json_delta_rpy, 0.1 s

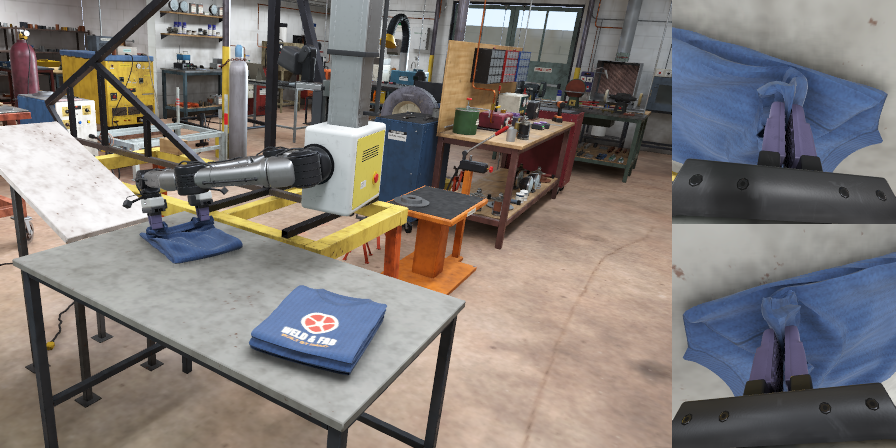R 564 39 63, -26 12 -96, -87 41 29, 7. L 646 213 63, -27 13 -96, 86 -41 -29, 4. Base. Camera -681 1681 762, 36 -87 -32, -91 -40 7

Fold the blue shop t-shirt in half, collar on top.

{"right": {"position": {"x": 1.4, "y": -1.0, "z": -4.7}, "grip": 0.05}, "left": {"position": {"x": 0.9, "y": -1.1, "z": -4.9}, "grip": 0.02}}
